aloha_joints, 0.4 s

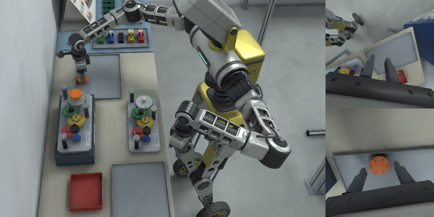R joints 80 47 -97 60 -88 75 19, 537 -381 894, -1 1 -100, -11 -99 0, 68. L joints 135 77 -116 122 -72 100 -9, 333 325 1122, 0 0 -100, 80 59 1, 26. Torso joints 464. Base. Camera 726 1016 2261, -27 -60 -76, -93 36 5
[2.365, 1.339, -2.029, 2.125, -1.262, 1.750, -0.161, 0.24, 1.403, 0.821, -1.692, 1.049, -1.542, 1.308, 0.338, 0.62, 0.464, 0.000, 0.000, 0.000]

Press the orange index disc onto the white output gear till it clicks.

[2.365, 1.338, -2.030, 2.125, -1.262, 1.750, -0.161, 0.24, 1.392, 0.816, -1.694, 1.045, -1.546, 1.294, 0.341, 0.62, 0.464, 0.000, 0.000, 0.000]
